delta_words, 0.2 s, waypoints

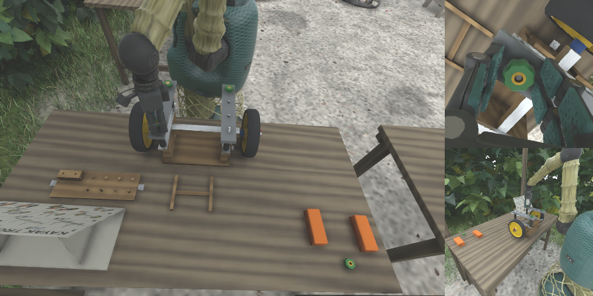R -167 510 446, 0 100 0, -32 0 95, 44. Base. Camera 768, 6 82 57, 100 -8 0

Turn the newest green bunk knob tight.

R left 1 ccw 10 close 22 B500500500
